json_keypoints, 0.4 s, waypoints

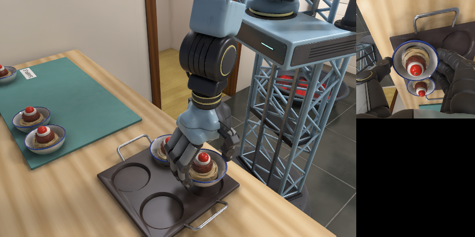R 454 324 64, -1 0 -100, 100 7 -1, 107, tips 0 -68 176, 30 54 178, 0 63 178, -30 55 178. Base. Camera 694 754 552, -31 -75 -59, -92 39 -1
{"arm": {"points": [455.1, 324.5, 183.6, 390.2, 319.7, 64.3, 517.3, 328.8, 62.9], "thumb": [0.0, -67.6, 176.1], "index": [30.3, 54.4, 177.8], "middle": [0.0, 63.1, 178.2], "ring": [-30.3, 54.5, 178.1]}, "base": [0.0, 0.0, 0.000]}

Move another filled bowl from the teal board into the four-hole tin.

{"arm": {"points": [454.7, 324.6, 148.0, 397.5, 320.7, 28.5, 509.9, 328.9, 27.6], "thumb": [0.0, -58.3, 176.7], "index": [30.3, 48.4, 177.6], "middle": [0.0, 60.5, 178.4], "ring": [-30.3, 49.2, 177.8]}}
